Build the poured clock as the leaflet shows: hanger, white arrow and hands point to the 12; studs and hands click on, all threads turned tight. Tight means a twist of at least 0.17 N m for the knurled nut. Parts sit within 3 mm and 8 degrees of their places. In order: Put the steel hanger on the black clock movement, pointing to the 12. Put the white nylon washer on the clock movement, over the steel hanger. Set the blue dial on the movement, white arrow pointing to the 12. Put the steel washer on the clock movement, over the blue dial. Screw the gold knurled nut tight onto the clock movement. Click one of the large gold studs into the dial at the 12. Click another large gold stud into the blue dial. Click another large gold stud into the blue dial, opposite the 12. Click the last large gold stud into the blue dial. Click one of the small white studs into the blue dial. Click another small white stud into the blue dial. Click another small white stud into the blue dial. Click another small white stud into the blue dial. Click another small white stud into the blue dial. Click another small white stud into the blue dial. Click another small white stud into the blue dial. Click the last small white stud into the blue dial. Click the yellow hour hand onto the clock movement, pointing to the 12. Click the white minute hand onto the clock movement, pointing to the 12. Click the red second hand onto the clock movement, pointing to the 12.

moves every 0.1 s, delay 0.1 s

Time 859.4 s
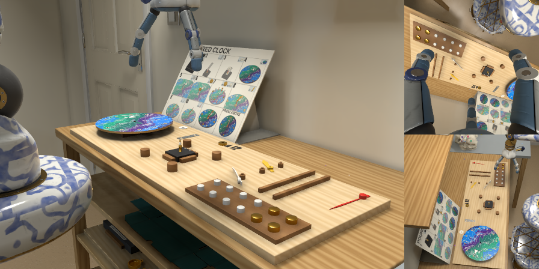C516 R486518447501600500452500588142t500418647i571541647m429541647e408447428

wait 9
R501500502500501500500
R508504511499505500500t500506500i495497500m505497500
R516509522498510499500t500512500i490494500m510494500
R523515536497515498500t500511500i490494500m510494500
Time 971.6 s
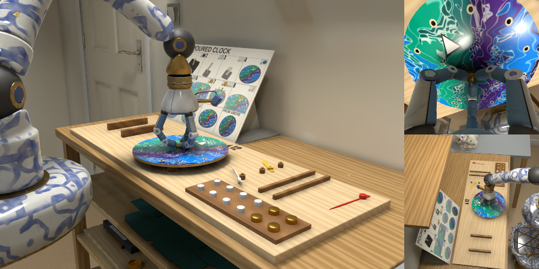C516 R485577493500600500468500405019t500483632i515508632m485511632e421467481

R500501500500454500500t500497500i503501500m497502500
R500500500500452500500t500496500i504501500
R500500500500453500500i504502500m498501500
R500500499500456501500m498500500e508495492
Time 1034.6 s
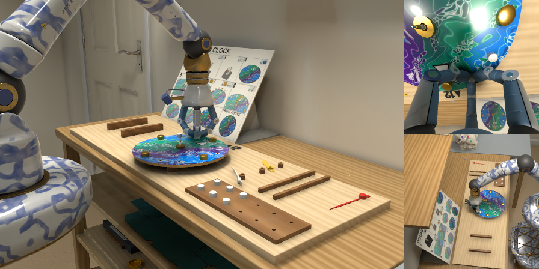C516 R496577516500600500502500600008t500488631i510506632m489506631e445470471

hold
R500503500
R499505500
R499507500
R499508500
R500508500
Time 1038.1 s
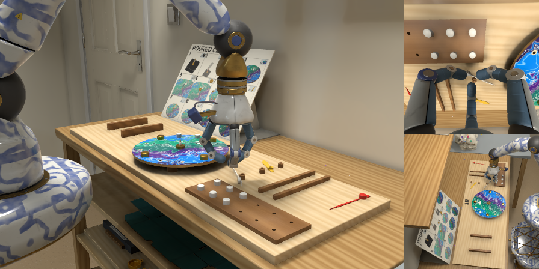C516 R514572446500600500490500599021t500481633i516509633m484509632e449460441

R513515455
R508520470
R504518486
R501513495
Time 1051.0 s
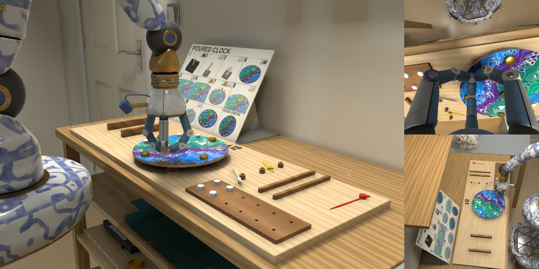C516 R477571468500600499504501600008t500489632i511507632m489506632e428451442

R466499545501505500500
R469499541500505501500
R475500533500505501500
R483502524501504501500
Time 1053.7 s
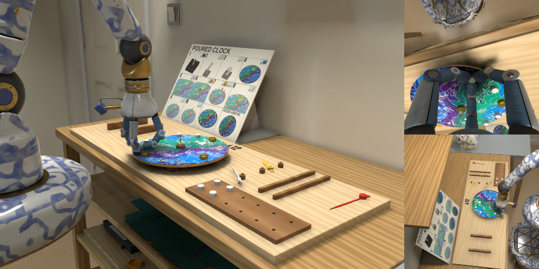C516 R461578491501600501515499599009t500489631i511507632m489507631e426452452

R500497500
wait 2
Rt500512492i484491487m516491487
R500500499t500504497i494496496m506497496
Rt500499500i501500500m499500500
R501499500t500498500i501501500m499501500
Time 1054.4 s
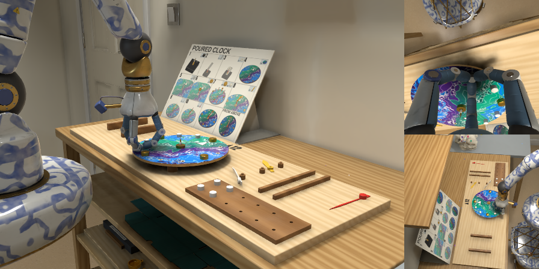C516 R461577491500600500515500599008t500489632i511507632m489506632e426452452

R502492499t500498500i501501500m498501500
R505485495t500498499i501501499
R515486484500498500500t500496500i503502500m497502500
R528493472500495501500t500496500m497502500
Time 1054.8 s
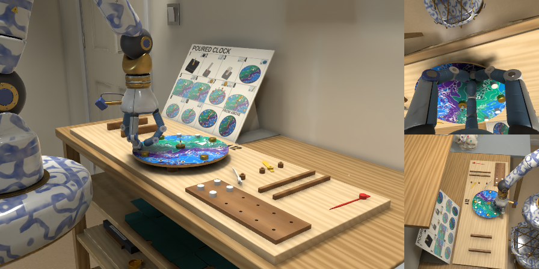C516 R461574490501600500515500599013t500486632i513508632m488507632e424451450

R539499462500493501500t500497501
R545502456500491500500m498501501
R547503454500490499500
R547503453499491499500t500499500e522507495
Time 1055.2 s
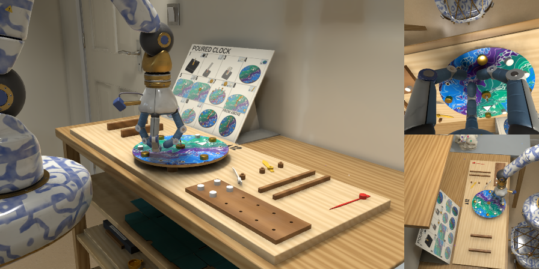C516 R476573475500600501505499600020t500482632i516509633m485509632e429451445

R548503453499491500500e524508495
R548503453500492500500
R548504452500494499500
R546505454
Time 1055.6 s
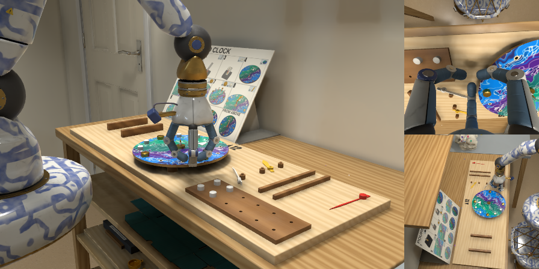C516 R496574454499600501492499600021t500481632i516509633m484509633e440455441

R537510463499498499500
R527515474
R514516487
R505513496
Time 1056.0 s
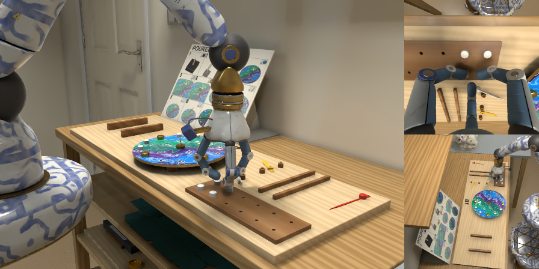C516 R511578438499600500489500599021t500481632i516509633m484509633e452461437

R500507500
hold
hold
hold
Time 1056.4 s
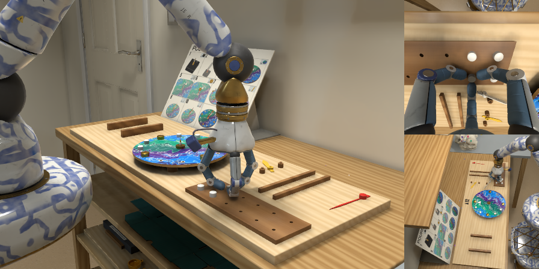C516 R513581437500600500489500599021t500481632i516509633m484509633e454463437

Rt500505500i496497500m504497500
hold
Rt500505500i496497500m504497500
Rt500504500i495497500m505497500
Rt500504500m505498500
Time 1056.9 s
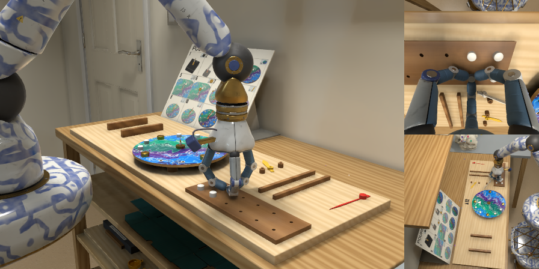C516 R512581437500600500489500599012t500486632i512507633m488507633e454463437

Rt500502498i495497496m505498496
Rt500508493i487493489m513493489
Rt500514488i480489481m519489481
Rt500515489i480489481m520488481
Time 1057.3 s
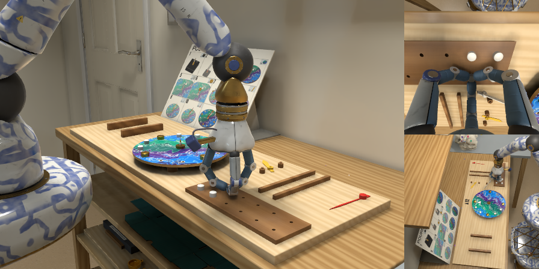C516 R512581437500600500489500599009t500487632i511506632m489506632e454463437

hold
hold
hold
R500499500
R500497500
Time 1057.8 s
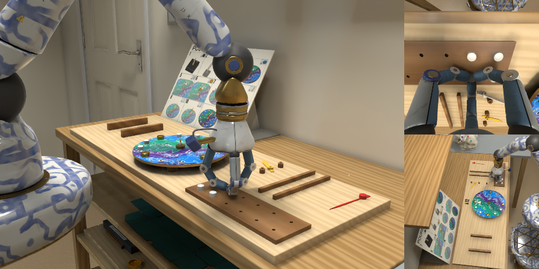C516 R512581437500600500489500599008t500488632i511506632m489506632e454463437

R500492500
R500486500
R500481508
R499479521
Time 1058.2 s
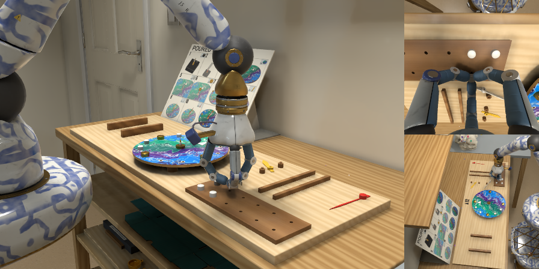C516 R512577437500600500489500599008t500488632i510506632m489506632e452461437

R498483537
R497491549
R497497556
R497499558
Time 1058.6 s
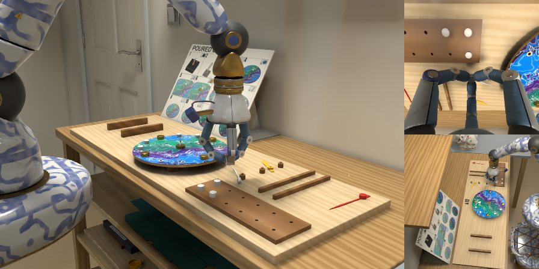C516 R512571454500600500489500599008t500488632i510506632m489506632e448459441

R496499557
R496499558
R496499555
R497499550
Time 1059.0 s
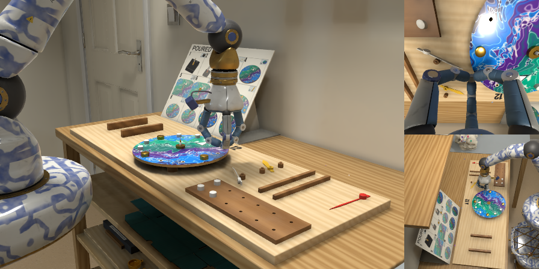C516 R511571479500600500489500599008t500488632i510506632m489506632e449462451

R498500540e500509521
R499502529
R499502517
hold
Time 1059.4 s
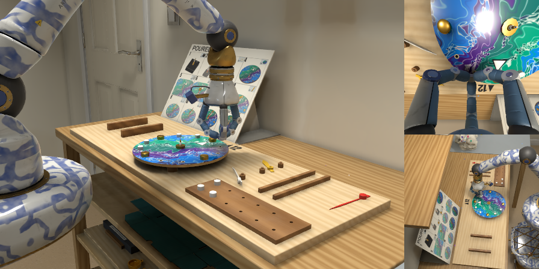C516 R510571494500600500489500599008t500488632i510506632m489506632e450466460

hold
hold
R500503501
R500507501
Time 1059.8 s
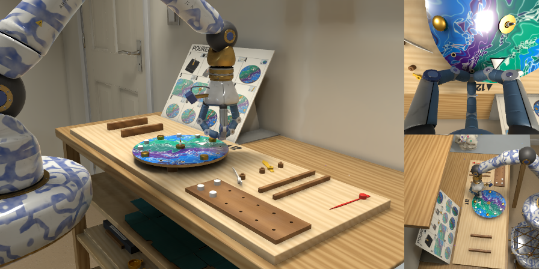C516 R510571495500600500489500599008t500488632i510506632m489506632e450467461

R500511501
R500513500
R500510500
R500505500
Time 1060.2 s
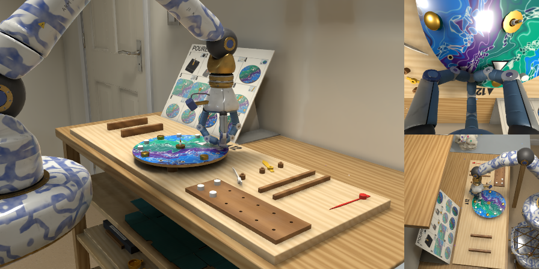C516 R510576495500600500489500599008t500488632i510506632m489506632e452469462

R500502500
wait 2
R500503500
R500505500
R500507500
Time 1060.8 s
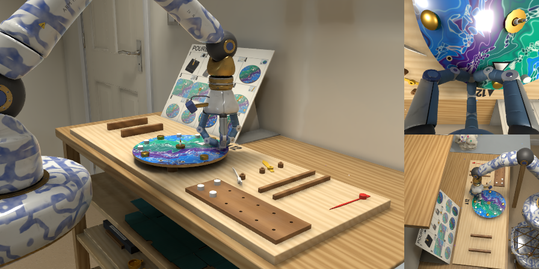C516 R510577495500600500489500599008t500488632i511506632m489506632e452469462

R500508500
R500508500
hold
R500502500
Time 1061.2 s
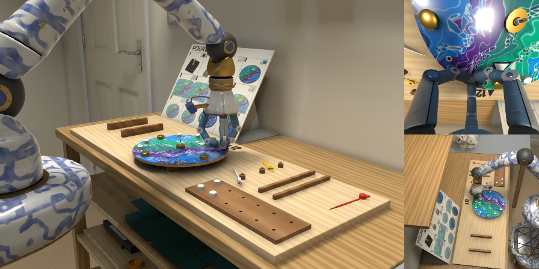C516 R510577495500600501489499599009t500488631i511506632m489506632e452469462

R500497500
R500497500
R500497500
hold
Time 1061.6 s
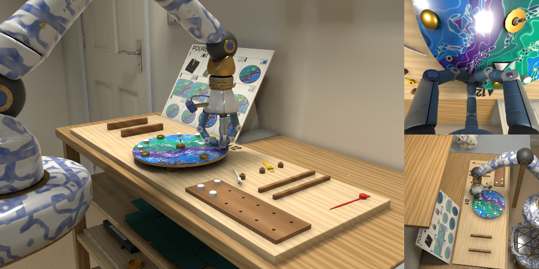C516 R510577495500600500489500599008t500488632i510506632m489506632e452469462

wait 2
R500500500t500508494i489493491m511494491
R500501500t500499500i499500500m501500500
Ri501500500m499500500
R500498500t500498500i501501500m499501500
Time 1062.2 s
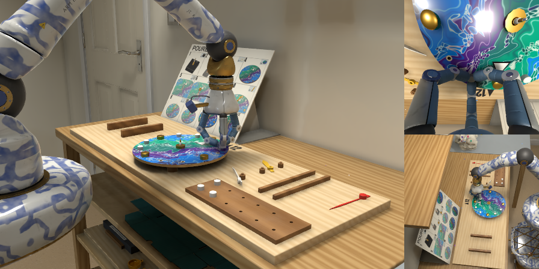C516 R510577495500600500489500599010t500487632i511506633m489506633e452469462

R500492498t500498500i502501500m498501500
R499487494t500497499i502501499m498501499
R498488480t500496500i504502500m496502500
R497492465
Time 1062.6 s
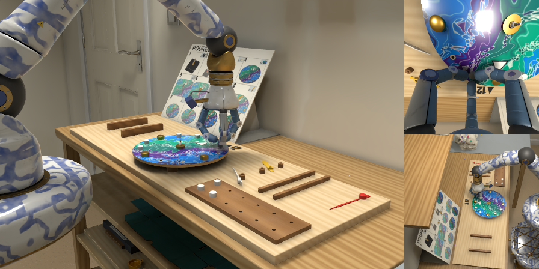C516 R510573494500600500489500599015t500484632i513507632m487507632e451468461

R497497452
R496501445i501501500m499501500
R495503442t500500501
R495503442
